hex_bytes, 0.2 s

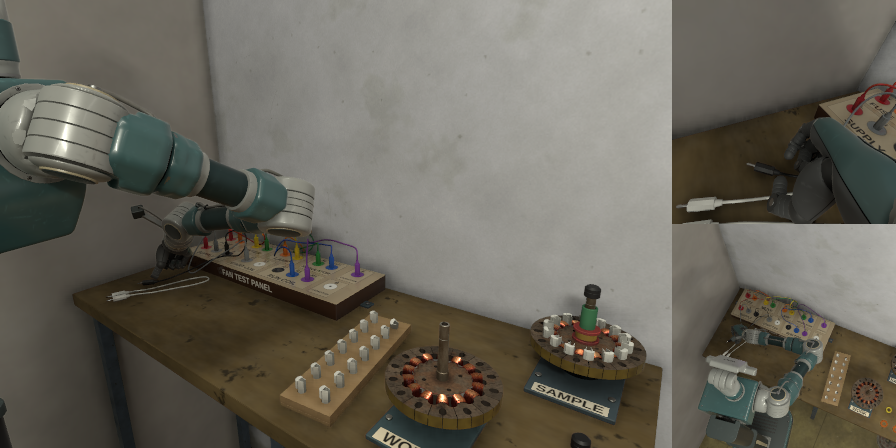R -473 412 1002, -49 87 -6, -13 0 99, 12, tips 18 27 107, 17 66 108, 7 43 74, -10 40 66, -21 39 60. Base. Camera 439, -1 28 96, 100 3 0

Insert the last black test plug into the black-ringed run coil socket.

8698108A783B82279ADE4800800800800800800800800800800800800800800800800800800
